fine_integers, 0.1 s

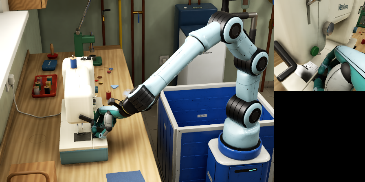R 430 -672 83, 18 -49 -85, -94 -35 0, 6, tips 21 38 128, 22 70 130, 8 54 76, -12 51 68, -26 50 61. Camera 1788 -690 952, -89 12 -45, 14 99 -1
43007,-67244,8292,22608,-15686,6425,589,2063,3799,12838,2199,6970,12992,752,5366,7562,-1190,5102,6762,-2566,4977,6133

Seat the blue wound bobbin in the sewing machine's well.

42995,-67195,7927,22603,-15680,6429,0,2161,4301,12635,2262,6569,12789,756,5408,7498,-1202,5111,6750,-2513,4975,6144
